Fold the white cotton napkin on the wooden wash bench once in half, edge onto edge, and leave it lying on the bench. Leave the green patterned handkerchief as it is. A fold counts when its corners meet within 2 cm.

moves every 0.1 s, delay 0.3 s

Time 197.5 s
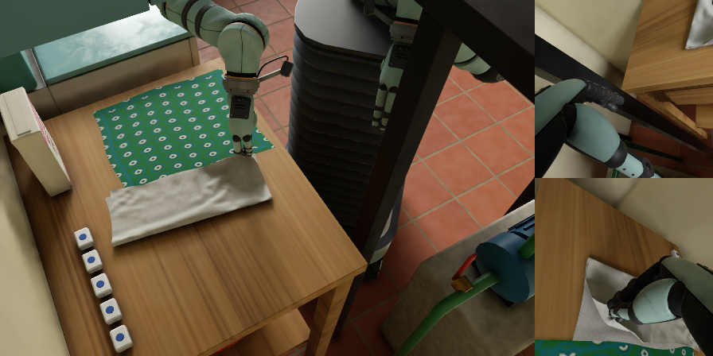C555 R495683391502600499482499402000t513538604i519543606m503537605e451644473 L556658398500600500528500596081t513510603i518411604m503411605e616664433

R501508501500501501500
R501503500500501500500
hold
hold
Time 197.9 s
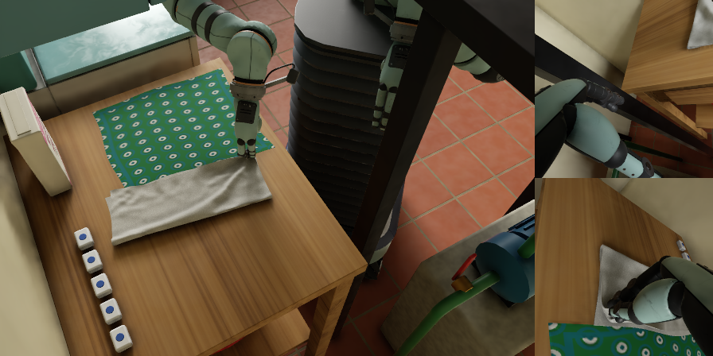C555 R496689393500600500479500402000t513538604i519543606m503537605e454647474 L556658397500600500528500596081t513510603i518411604m503411605e616664433

R502498506
R503498511t501506498i499495498m500502499
R504497511t500495500i500504500m500511501
R503496509t500487500i499510499m500516500
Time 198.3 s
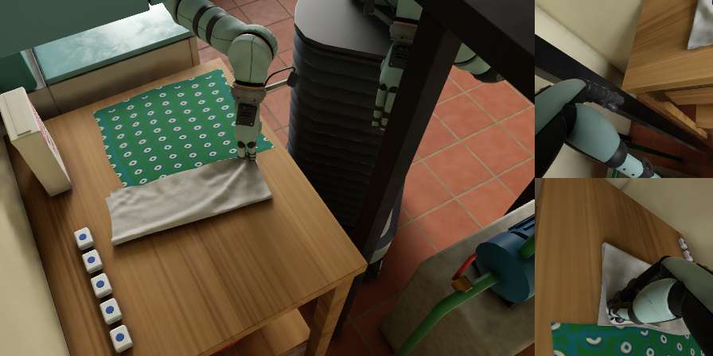C555 R496689393500600500478500402000t513538604i519543606m503537605e454647475 L556658397500600500528500596081t513510603i518411604m503411605e616664433

R503494507t500486500i500511500m499518502
R502491505i499508500m500509500e498498500
R502486503e497497498
R501483501
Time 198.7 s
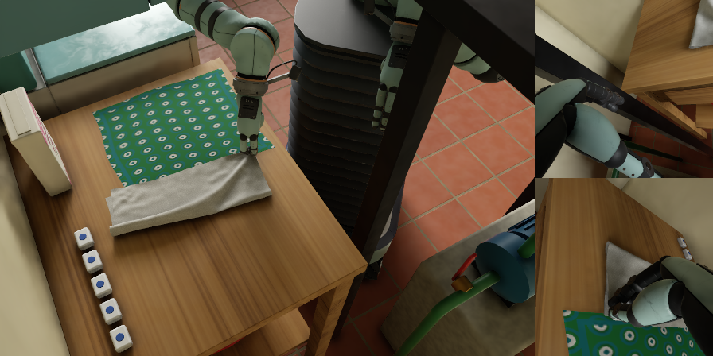C555 R497688398500600500478500402003t513532604i518548605m503548605e454647478 L556658398500600500528500596081t513510603i518411604m503411605e616664433

R500483500
R500485499
hold
R501496500
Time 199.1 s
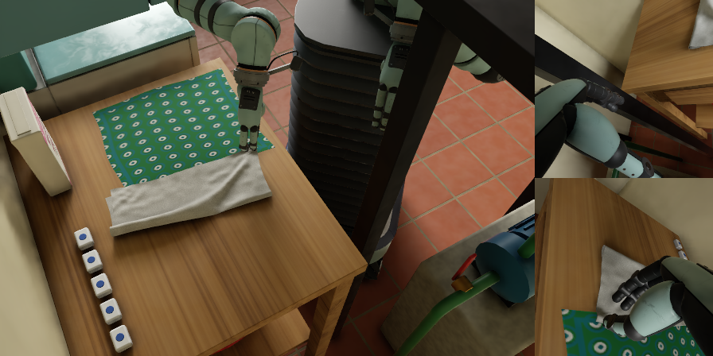C555 R497684399500600500478500402017t513525604i518554606m503554605e453646477 L556658397500600500528500596081t513510603i518411604m503411605e616664432

hold
hold
R492497496500499500500
R483497490500498500500
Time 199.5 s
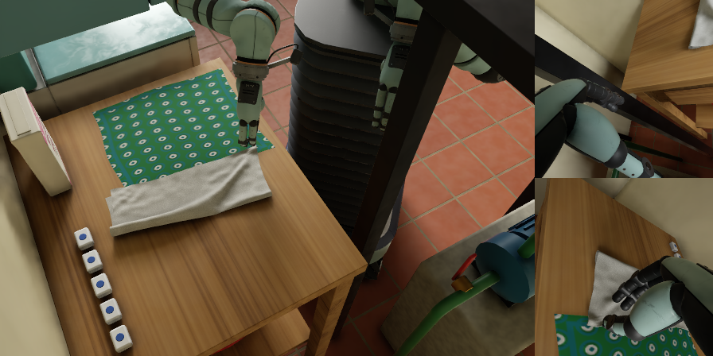C555 R497680398500600500478500402017t513524604i518554606m503554605e453646476 L556658397500600500528500596081t513510603i518411604m503411605e616664432

R475498486501495501500
R468497484501492501500
R462497481501490500500
R458498479501488500500
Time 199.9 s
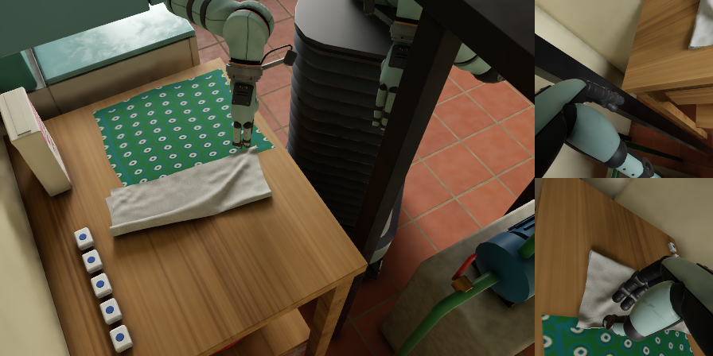C555 R492680395500600501481501402017t513524604i518554606m503554605e448641475 L556658398500600500528500596081t513510603i518411604m503411605e616664432

R456500478501487500500
R455501477501488500500
R455503477501488500500
R456505477501487500500
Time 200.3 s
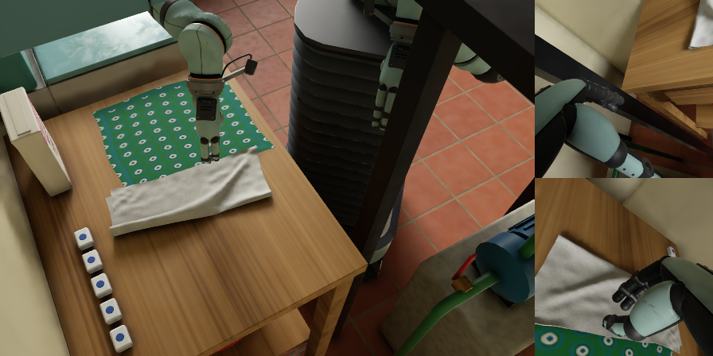C555 R477680387500600503495503400017t513524604i518554606m503554605e439630472 L555658397500600500528500596081t513510603i518411604m503411605e616664432

R460508478500489501500
R466510480500491501500
R474511482500494501500
R481511484
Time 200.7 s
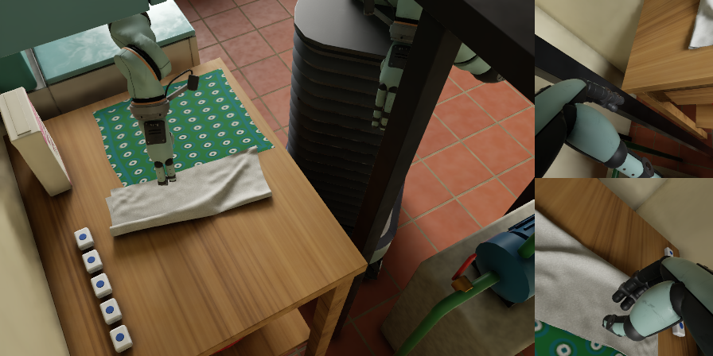C555 R454682375499600505516505401017t513524604i518554606m503554605e433619464 L555658397500600500528500596081t513510603i518411604m503411605e616664432

R490510487
R496507489
R500503489
R503501489
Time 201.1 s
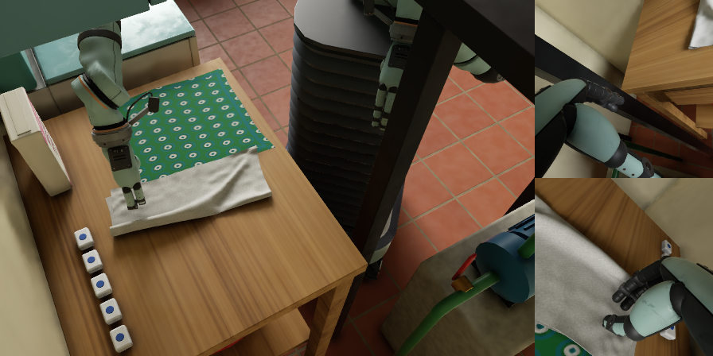C555 R444687368499600505523505403017t513524604i518554606m503554605e435621458 L555658397500600500528500596081t513510603i518411604m503411605e616664432

R503499489
R503498489500500500500
R503498489
R503498490
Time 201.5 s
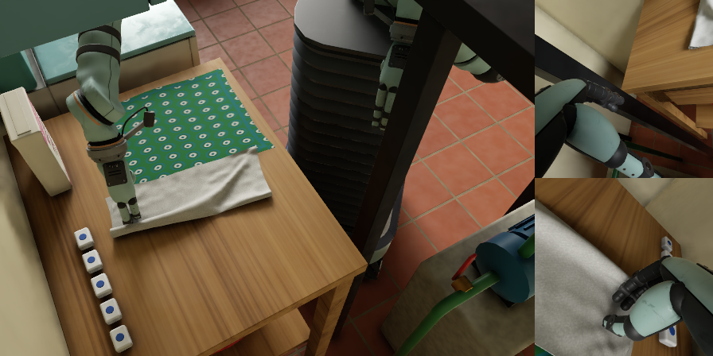C555 R443690363498600505523505403017t513524604i518554606m503554605e438623452 L555658398500600500528500596081t513510603i518411604m503411605e616664433

R503498490
R503498491
R502498495
hold
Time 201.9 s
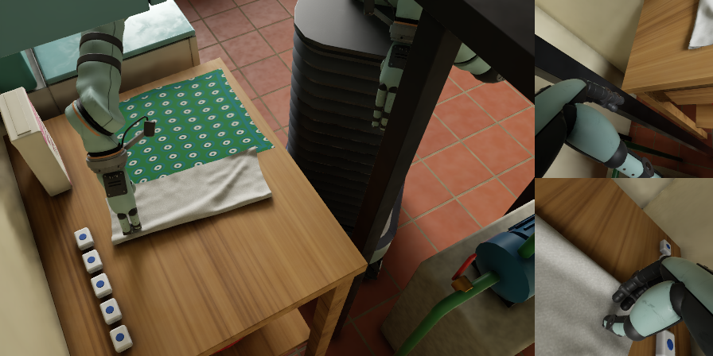C555 R444690358499600505523505403017t513524604i518554606m503554605e440624447 L555658397500600500528500596081t513510603i518411604m503411605e616664433

hold
hold
R500498500501500497500
R500499499503500493500
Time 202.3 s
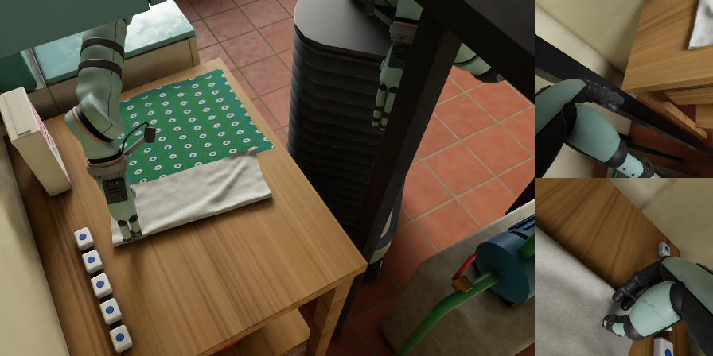C555 R444690355499600505523505403017t513524604i518554606m503554605e441624445 L555658397500600500528500596081t513510603i518411604m503411605e616664433

R501499498
R502499497
R502498496
R502498496500500500500
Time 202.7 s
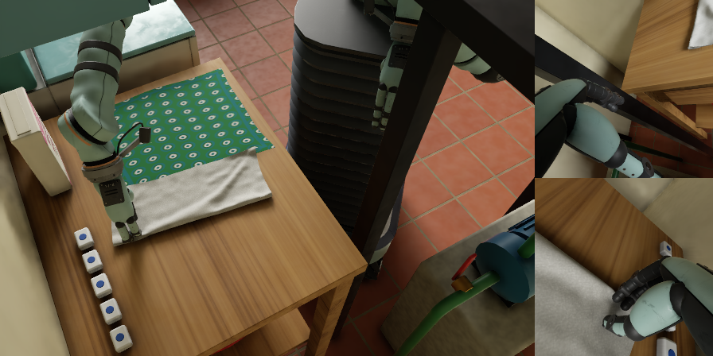C555 R444690354505600508523506403017t513524604i518554606m503554605e442625443 L555658397500600500528500596081t513510603i518411604m503411605e616664433

R502498497
R502498497
hold
hold
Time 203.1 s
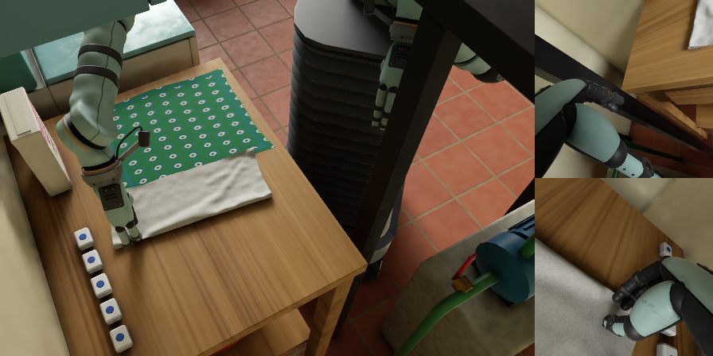C555 R445690353505600508523507403017t513524604i518554606m503554605e443625441 L556658398500600500528500596081t513510603i518411604m503411605e616664433

hold
R501495501
R501491501
R501485500
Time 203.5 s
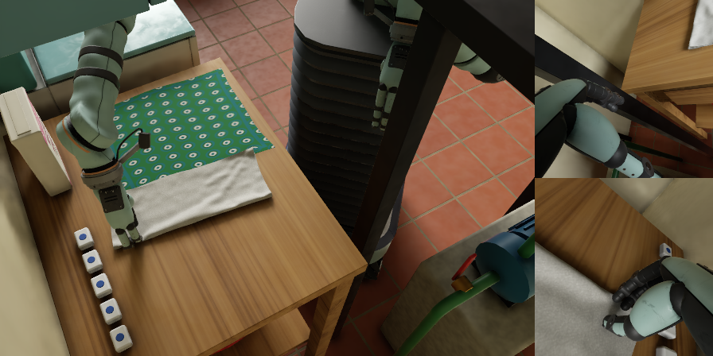C555 R445690352505600508523507403017t513524604i518554606m503554605e444625440 L555658397500600500528500596081t513510603i518411604m503411605e616664433

R501480501
R504473503
R505471505
R504480504
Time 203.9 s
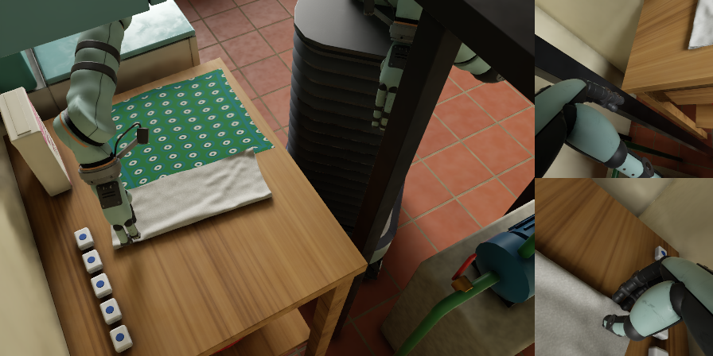C555 R445685352505600508523507403017t513524604i518554606m503554605e441622441 L555658397500600500528500596081t513510603i518411604m503411605e616664433

hold
hold
hold
hold
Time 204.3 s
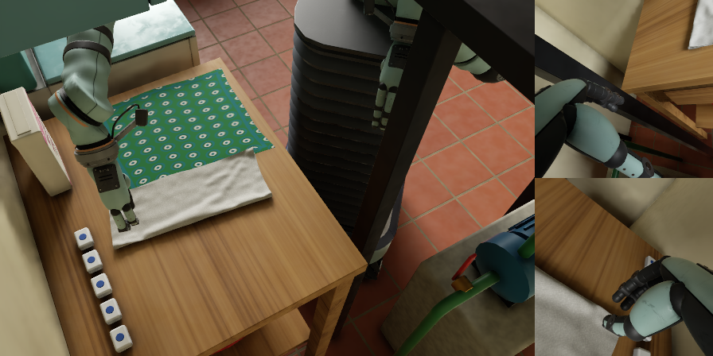C555 R446677353505600508523507403017t513524604i518554606m503554605e438619444 L556658398500600500528500596081t513510603i518411604m503411605e616664433

R504490503500502500500t500497500i500503500m500503500
R508481507499503501500t500492500i500508500m500509500
R513475512498504502500t500487500i500514500m500514500
R518472516498506501500t500483500i500517500m500517500
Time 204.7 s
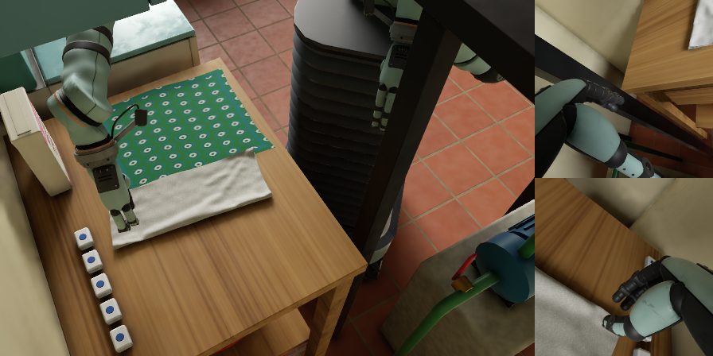C555 R446676353505600508522507403018t513524604i518554606m503554605e438618444 L555658397500600500528500596081t513510603i518411604m503411605e616664433

R523472521499507501500t500482500i500518500m500518500
R527472525499507502500t500481500i500518500m500518500
R529475527498508502500t500482499i500514499m500517500
R530478527498508501500i500510498
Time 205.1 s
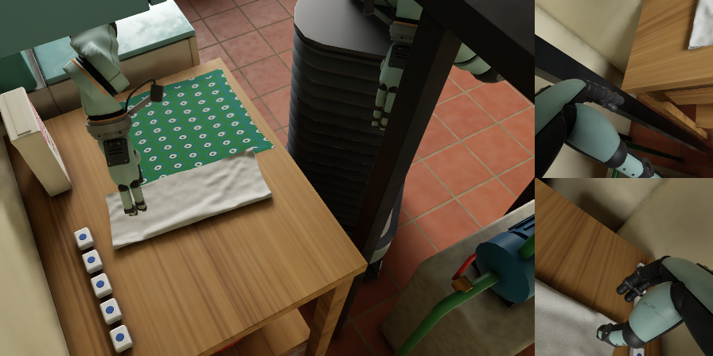C555 R453665360503600505513504401053t513507605i518573606m503572605e432612452 L555658398500600500528500596081t513510603i518411604m503411605e616664433

R528481525498506501500
R524485522499505501500
R519489517500504500500
R514492512500503500500
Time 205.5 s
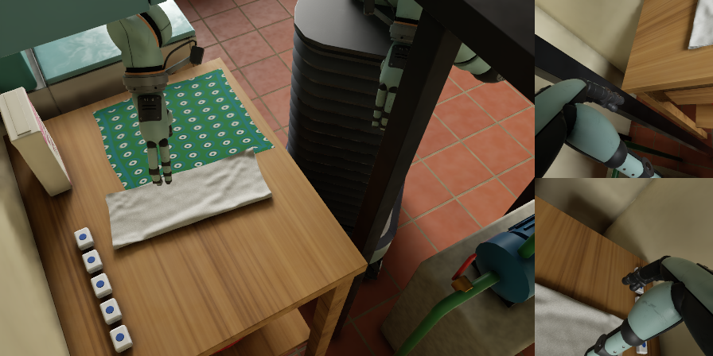C555 R465656371501600501502501400081t513490603i518585605m503589606e429606459 L556658398500600500528500596081t513510603i518411604m503411605e616664433

R508495506
R503498502500501500500i500503499
hold
R501498501
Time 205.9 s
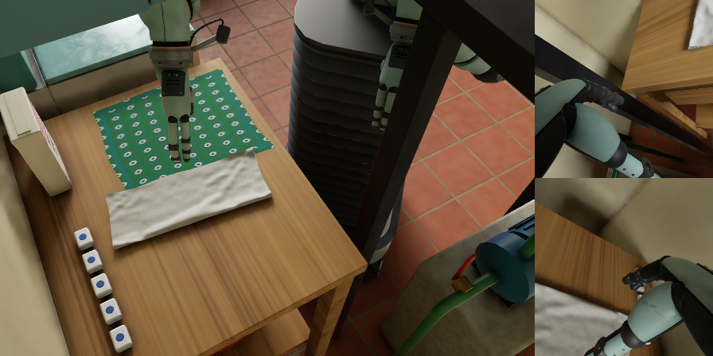C555 R471652377500600500497500400081t513490603i518586605m503589605e429605461 L555658397500600500528500596081t513510603i518411604m503411605e616664432

hold
hold
hold
hold
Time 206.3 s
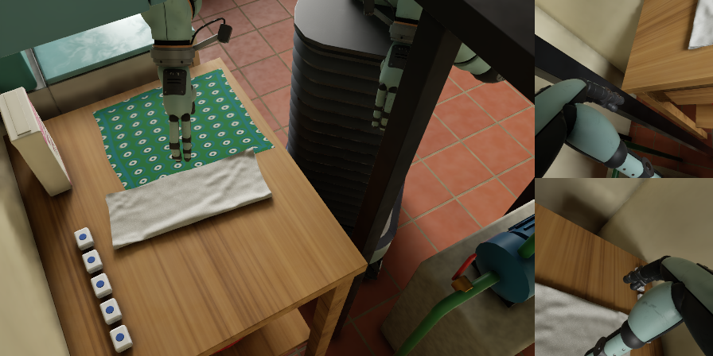C555 R471653377500600500497500400081t513490603i518588605m503589605e429605461 L555658397500600500528500596081t513510603i518411604m503411605e616664433

hold
hold
hold
hold
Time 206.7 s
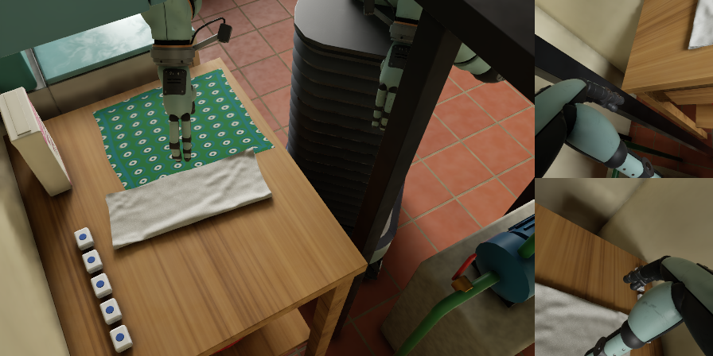C555 R471653377500600500497500400081t513490603i518588605m503589605e429605461 L555658397500600500528500596081t513510603i518411604m503411605e616664433

done
